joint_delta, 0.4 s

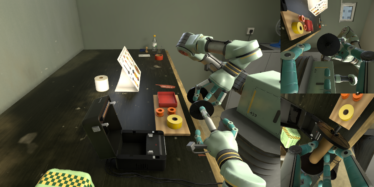R joints 125 19 -78 121 -129 140 70, 387 -76 1086, 46 -19 -87, -81 32 -50, 24, tips 0 -34 147, 4 8 146, -15 7 144. L joints 61 31 -36 94 -66 87 -47, 445 34 1080, -36 -93 0, 47 -18 86, 100, tips 0 58 146, 50 -29 146, -50 -29 147. Torso joints 237. Base. Camera 824 402 1456, -28 -83 -48, -94 33 -1

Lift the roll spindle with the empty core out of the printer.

R500500500500500500499485t500517494i497485495m500496500 L523432470458499522471501t500499500i500500500m500500500 B500500500
